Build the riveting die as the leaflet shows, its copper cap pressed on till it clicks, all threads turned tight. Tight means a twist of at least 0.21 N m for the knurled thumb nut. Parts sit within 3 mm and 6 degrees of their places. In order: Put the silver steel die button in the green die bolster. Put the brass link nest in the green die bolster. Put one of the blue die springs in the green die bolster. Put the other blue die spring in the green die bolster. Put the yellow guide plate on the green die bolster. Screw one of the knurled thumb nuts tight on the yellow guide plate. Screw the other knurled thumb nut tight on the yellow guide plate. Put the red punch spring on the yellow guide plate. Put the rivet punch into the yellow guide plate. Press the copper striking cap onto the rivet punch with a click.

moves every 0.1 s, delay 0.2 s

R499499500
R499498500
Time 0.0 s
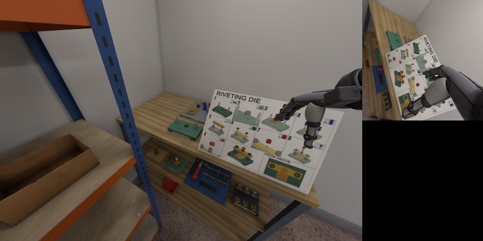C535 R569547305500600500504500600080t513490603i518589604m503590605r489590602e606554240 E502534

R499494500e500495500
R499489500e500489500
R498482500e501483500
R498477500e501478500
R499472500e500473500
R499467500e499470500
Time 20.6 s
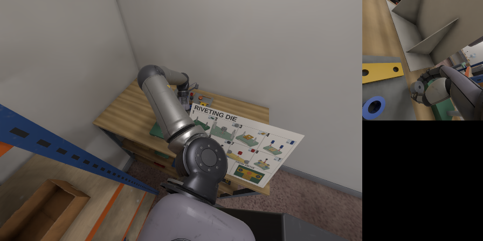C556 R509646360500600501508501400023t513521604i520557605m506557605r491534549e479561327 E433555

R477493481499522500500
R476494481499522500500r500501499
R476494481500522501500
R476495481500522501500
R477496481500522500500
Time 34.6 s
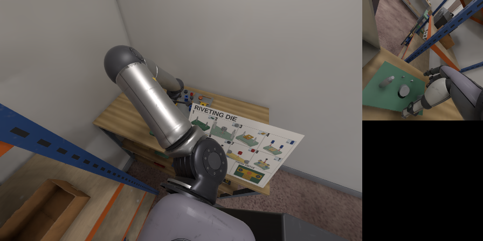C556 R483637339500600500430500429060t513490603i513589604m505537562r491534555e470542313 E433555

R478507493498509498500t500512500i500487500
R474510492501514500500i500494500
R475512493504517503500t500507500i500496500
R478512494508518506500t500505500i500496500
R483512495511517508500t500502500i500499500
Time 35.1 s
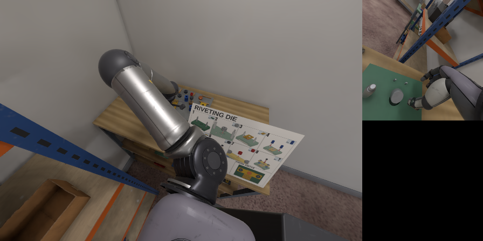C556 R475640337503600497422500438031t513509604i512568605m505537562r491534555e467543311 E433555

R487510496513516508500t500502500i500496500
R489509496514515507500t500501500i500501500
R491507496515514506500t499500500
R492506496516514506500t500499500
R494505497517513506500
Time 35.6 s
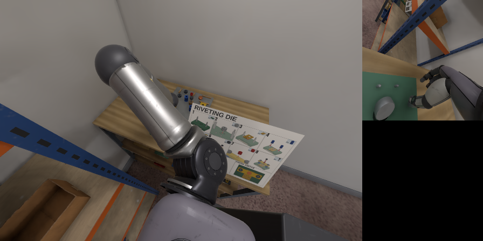C556 R467645336493599516408500460026t513512604i513565605m505537562r491534555e468540309 E433555

R495505497517513505500
R496504497518512504500
R497504497518512504500
R498502497519511503500
R500502497519511503500t500501500
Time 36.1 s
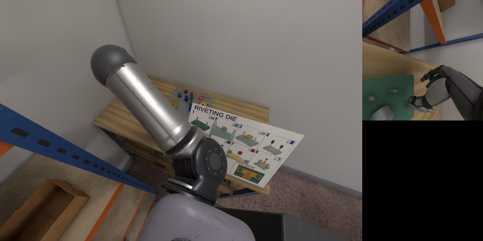C556 R464647336491590542402500479027t513512604i513567605m505537562r491534555e467539307 E433555

R502501498520510502500
R503500498520510502500
R505499498520510501500
R506498498520510500500
R509497498520510500500
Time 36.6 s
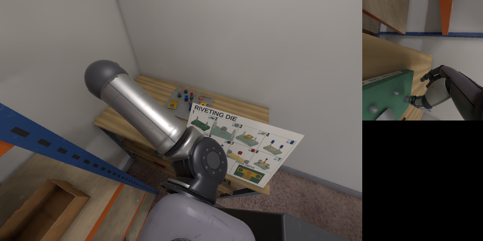C556 R465648336497574568400500495027t513512604i513567605m505537562r491534555e461545305 E433555

R512497498520510499500
R517496498519511499500
R521496498517512498500e498523507
R526500499511515498500
R528505501504517499500
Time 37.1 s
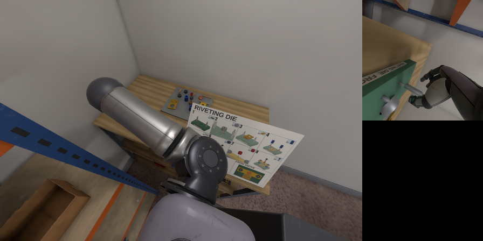C556 R470646337510550586401500511027t513512604i513567605m505537562r491534555e456555304 E433555

R524510501499516500500
R517512501496513501500
R510511500496509502500
R505509500496506502500
R502507500
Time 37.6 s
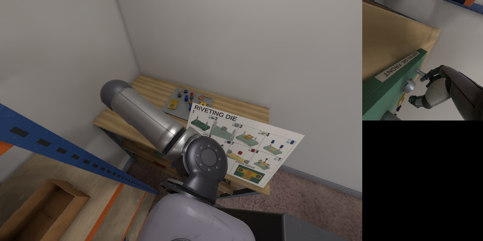C556 R481649337529547583406500533027t513512604i513567605m505537562r491534555e458562310 E433555

R501506500499502500500
hold
hold
hold
hold
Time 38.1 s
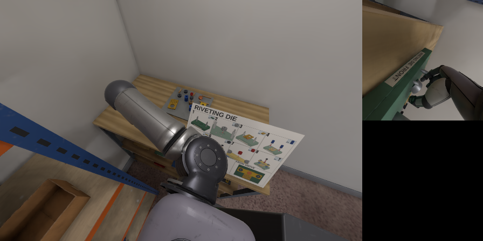C556 R482652337533550581407500537027t513512604i513567605m505537562r491534555e460563311 E433555

R499501498
R499502498499500501500
R499502498
R499502499
hold
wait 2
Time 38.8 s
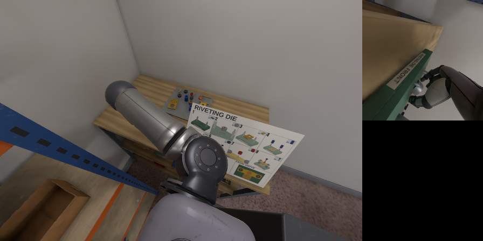C556 R482653337532551580407500537027t513512604i513567605m505537562r491534555e460564312 E433555

Rt500504500i500496500
Rt500505500i500495500
Ri500495500
Rt500504500i500495500
Rt500504500i500495500
Rt500504500i500495500
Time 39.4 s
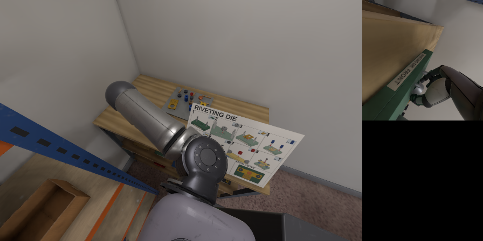C556 R482653337532551580407500537019t513517605i513561605m505537562r491534555e460564312 E433555

Rt500504500i500495500
Rt500502500i500498500
Rt500508498i501492498m500500499r500500499
Rt501514496i502487496m500500497r500500497
R500499499t501516496i502485496
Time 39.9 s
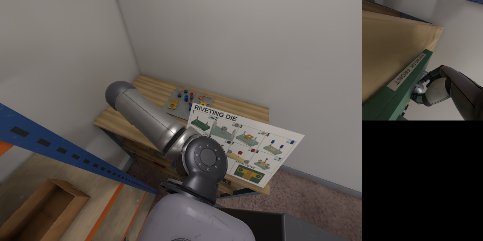C556 R482653337532551580407500537016t513519605i513558606m505537562r491534555e460564312 E433555

R499495499502499499500t501516496i502484496m500500497
R497490499504498498500m500500497r500500498
R492485498507495497500r500500498
R486483497507491498500i502485495m500500497r500500498
R476484495503486499500
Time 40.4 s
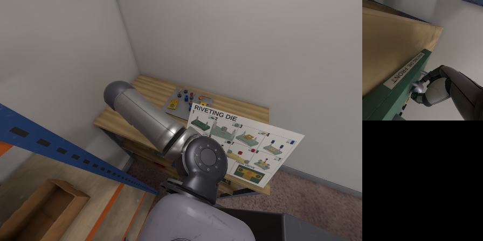C556 R481651337532548582407500536014t513520604i513557605m505537558r492534552e459563311 E433555

R470486494497482501500m500500498r500501498
R470490495492481502500m500500498
R476494496487483502500
R483496497484485501500m500501498r500501498
R488496498482487501500
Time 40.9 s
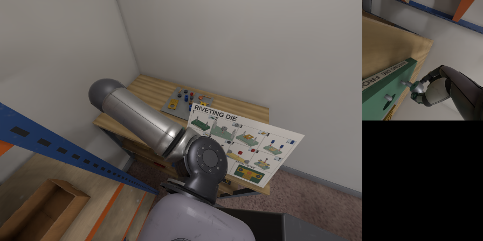C556 R470646336511550586401500513014t513520604i512556605m505537555r491534549e456557305 E433555

R491496499480489500500
R493496500479490500500
R496496500479491499500
R498496500480491499500
R500496500480491498500
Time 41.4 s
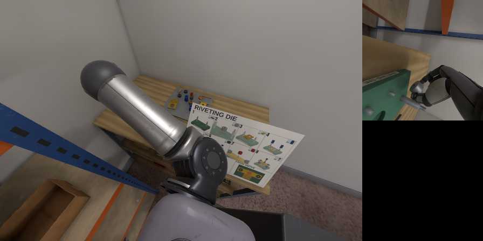C556 R464645335496573568400500494014t513520604i512556605m505538553r491535547e460545303 E433555

R502495500479491497500
R503494500479491496500
R503493500479492496500
R503493501479493495500
R504493502479493495500
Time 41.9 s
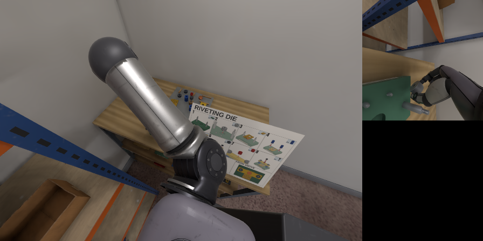C556 R464644334492591541402500481014t513520604i512556605m505538553r491535547e469535306 E433555

R506491503479494494500
R508490503479494494500
R511489503479495493500
R514489503478496493500
R517490504478497493500
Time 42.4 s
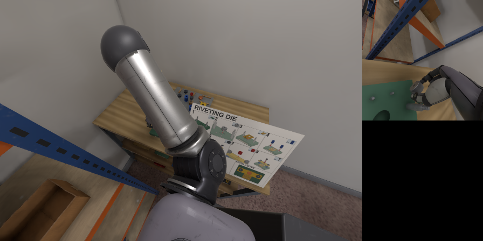C556 R466641335497600509404499471014t513520604i512556605m505538553r491535547e475532309 E433555

R519493505478498493500
R521495507478498492500
R522497509478499492500
R521499510479499492500
R519502510479499492500
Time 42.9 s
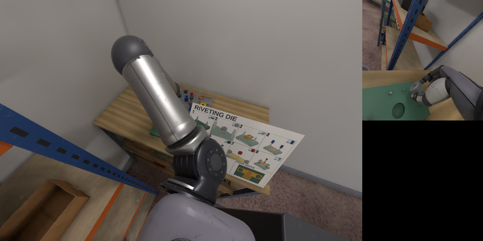C556 R475638337508597475406500467014t513520604i512556605m505538553r491535547e475538314 E433555

R515508508479500492500
R512515507479500493500
R507521505482500494500
R504523503485500495500
R500521501490500496500
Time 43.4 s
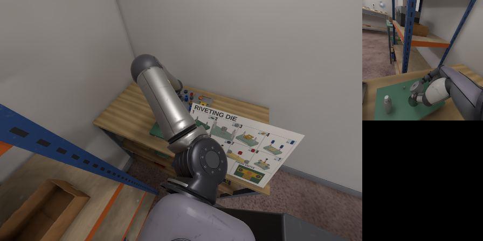C556 R482641340519582445406500466014t513520604i512556605m505538553r491535547e478552324 E433555

R499516499493500497500
R498511499
R499508499
hold
R500501499500500500500
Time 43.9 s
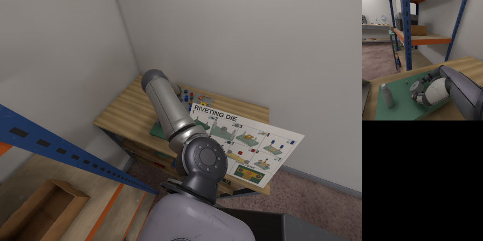C556 R483649340523572435406500466014t513520604i512556605m505538553r491535547e481566329 E433555

hold
hold
R499502499
R498504500
R498506500
R499506500
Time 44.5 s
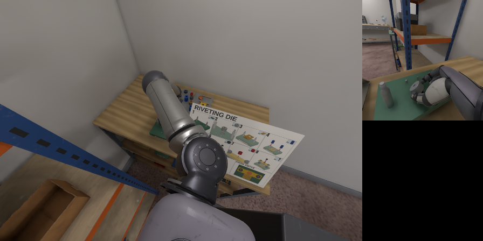C556 R482650340523572435406500466014t513520604i512556605m505538553r491535547e481567329 E433555

R500505499
R500504499
hold
hold
hold
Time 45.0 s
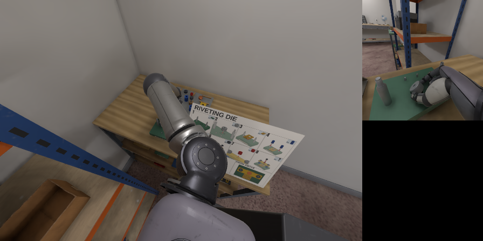C556 R482652341523572435406500466014t513520604i512556605m505538553r491535547e481570329 E433555

Rt501512497i502489497r500501500
Rt500504499i501496499
Rt500499500i500501500r500499500
Rt500498500i500502500r500499500
Rt500497500i500503500
Rt500496500i500504500
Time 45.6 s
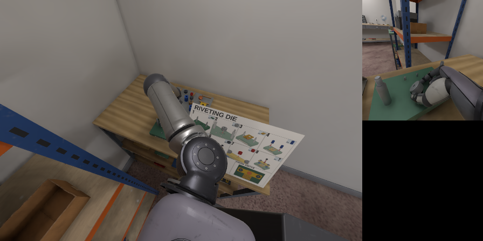C556 R482653341523572435406500466017t513519604i512558605m505538553r491535547e481570330 E433555

Rt500494500i500505500m500499504r500499504
Rm500499506
Rt500499500i500502500m500499506r500499506
R500499499501500500500t500498500i500503500m500500505r500500505
R501499499503500501500m500500504r500500504
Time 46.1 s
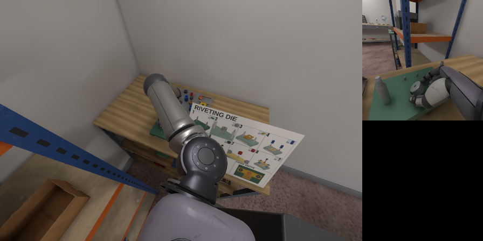C556 R482653341523572435406500466024t513513604i512564605m505537557r492534551e481570330 E433555

R501498498506501502500
R501497498508501503500
R501497497512500504500e499478497
R501497497515500506500
R501496496518499507500
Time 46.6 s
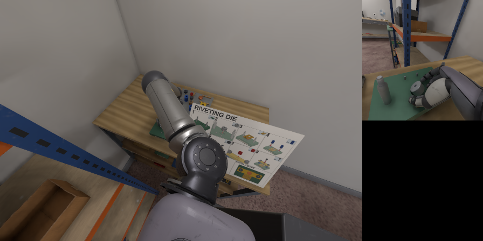C556 R482653341521577440406500467027t513512604i512566605m505536562r492534555e481567329 E433555

R502496496519498507500
R502496495519497506500
R501497496518497506500
R501498496515497505500
R501499497511497504500
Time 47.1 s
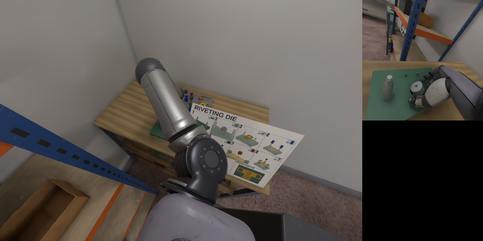C556 R483652340513592464406500465027t513512604i512566605m505536562r492534555e480555326 E433555

R501499498508497503500
R501499498506498502500
R500499498504498502500
R500499498
R500499499501499501500
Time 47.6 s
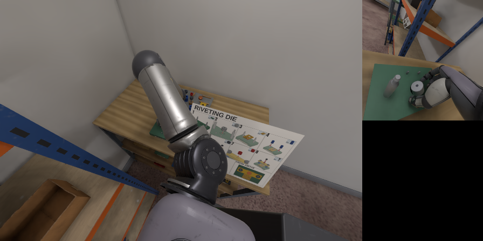C556 R483652340509597479408500461027t513512604i512566605m505536562r492534555e480549324 E433555

R500499499501500500500
hold
hold
R500499499502499501500t500502500i500498500
R500499498503498502500t500505500i501496500
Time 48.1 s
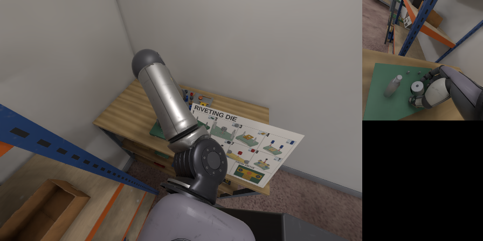C556 R483652340508598481408500460027t513512604i512566605m505536562r492534555e480549324 E433555

R500499497506496502500t500501500i500499500
R500500497507495503500t500501500
R500500497507495503500
R500500497505496503500
R500499498504498502500
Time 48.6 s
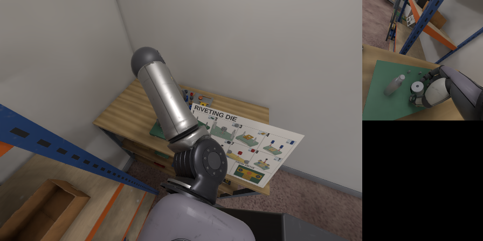C556 R483652340506599488410500456023t513514605i513565605m505536562r492534555e480547324 E433555

hold
hold
hold
R500499499500499500500t500504500i500496500
Rt500505500i500495500
hold
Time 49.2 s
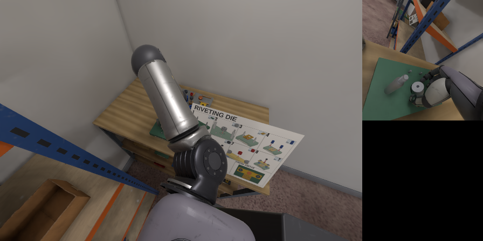C556 R483652339504600493411500454024t513514604i512565605m505536562r492534555e481546323 E433555

Rt500504500i500495500
Rt500504500i500495500
Rt500504500i500495500
Rt500503499i501496499
Rt500509498i501491498m500500498r500500498
Rt501515496i502485496m500500497
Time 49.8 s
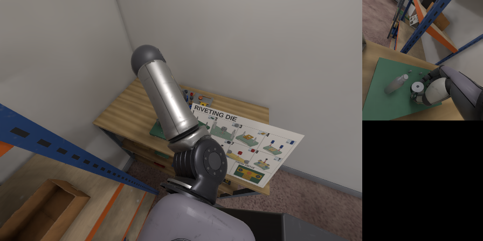C556 R483652339504600493412500453015t513520605i512559606m505536562r492534555e481546323 E433555

Rr500500497
Rt501516496i502484496m500500497
R500498499499501500500m500500497r500500498
R500497500497501499500r500500498
R500495501494502497500m500500497r500500498
R500493501491502495500
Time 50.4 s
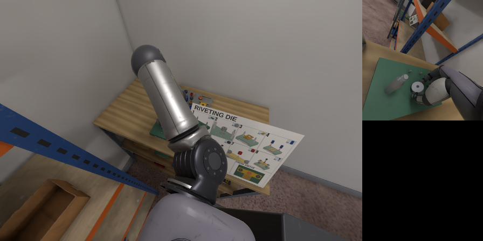C556 R483652339504600492412500453014t513521604i512558605m506537558r492534552e481546323 E433555

R499493502487503493500m500500498r500501498
R499494502484505492500
R499496502482506492500m500501498r500501498
R500497502482507492500
R500498502482507493500
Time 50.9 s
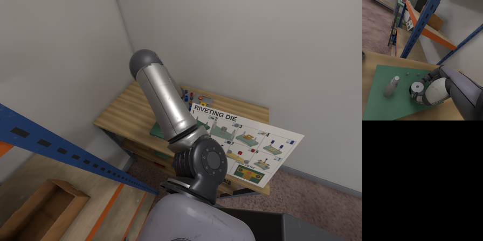C556 R483650340511597476410500457014t513521604i512557605m506537555r492535549e479549324 E433555

R500499502482507493500r500501499
R499501502482506493500
R499502502482505494500
R499503501484504495500
R499502500488503496500
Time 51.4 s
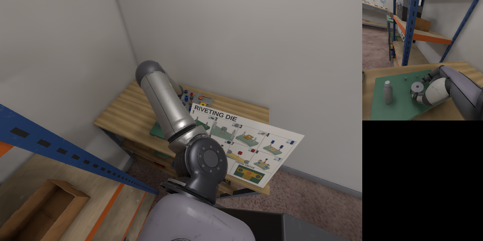C556 R483649340518584449406500467014t513521604i512557605m506538553r491536547e480559327 E433555

R500501499492502497500
R500501499494502499500
R500500499496501499500
hold
R499499499499500500500
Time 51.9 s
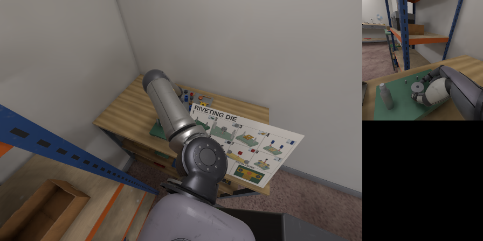C556 R483650340520572434404500471014t513521604i512557605m506538553r491536547e482567330 E433555

hold
hold
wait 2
R500500500500501501500
R500501500
R500502500
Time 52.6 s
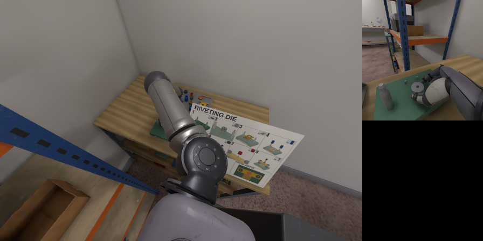C556 R482650340520570432404499472014t513521604i512557605m506538553r491536547e482568330 E433555

R500502499501500501500
R500503499
R500503499
R500503499
R500502499
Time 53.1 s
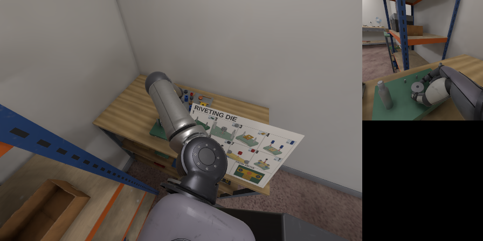C556 R482651340518571432404498472014t513521604i512557605m506538553r491536547e483569330 E433555

R500502499
hold
hold
hold
Rt501512497i502488497
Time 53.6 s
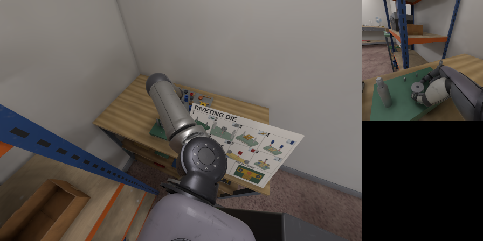C556 R482653341518571432404498472014t513521604i512557605m506538553r491536547e483570330 E433555

Rt501504499i501496499
Rt500499500i500501500
Rt500498500i500502500
Rt500497500i500503500
Rt500496500i500504500
Rt500496500i500505500m500499504r500499504
Ri500503500m500500505r500498505
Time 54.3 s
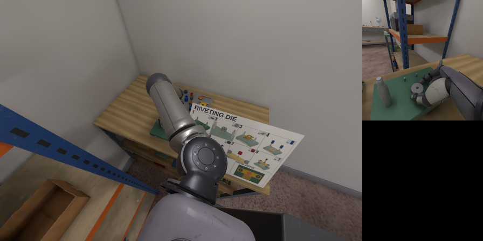C556 R482653341518571432404498472018t513518604i512560606m506538553r491536547e483570330 E433555

Rt501500500i501500500m500500505r500498506
R500496499t500495500i500505500m500500505r500499504
R501491499501502499500m500500504r500500503e502489500
R503484502502505498500m500499503r500500502
R505478507503509499500m500500502
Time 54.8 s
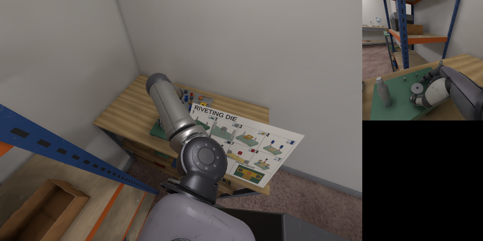C556 R482653341518571432404498472023t513515604i513564606m506537559r492534553e483570330 E433555

R509476518503514500500
R511478531502518500500
R512483542504520500500
R510490548507520500500
R507495547511519500500
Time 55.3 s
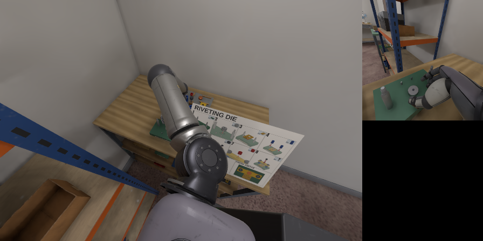C556 R485644347508573432401500488030t512510604i512569606m506537562r492534555e487563332 E433555

R504498542515516499500
R503499538518513498500
R501500535520511497500e505490499
R501501533521509496500
R501501532522507495500
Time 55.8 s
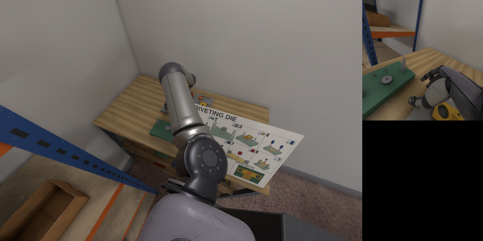C556 R487642367492584446401500515030t512510604i512569606m506537562r492534555e495563334 E433555

R501504531522505495500
R501507531523503495500
R502511527521502495500
R502513523518501495500
R501512516514501496500
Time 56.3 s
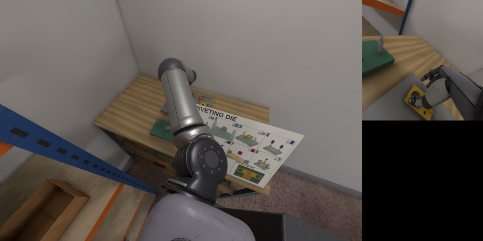C556 R488644383494597477403500525030t512510604i512569606m506537562r492534555e495559333 E433555

R501509511510501497500
R501506506507500498500
R500503504505500499500
R500502502
R500500500
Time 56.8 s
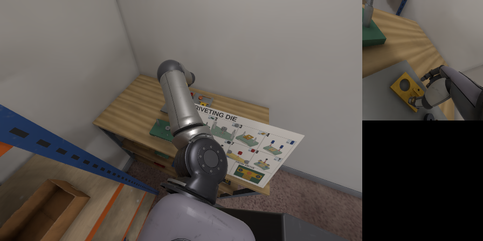C556 R489649392499600497404500526030t512510604i512569606m506537562r492534555e494561333 E433555

hold
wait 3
Rt500499500i501501500m500500501
Rt500494501i502507501m499501512
Rt500487501i504511501m498510529
Rt500482499i505517499m499535540
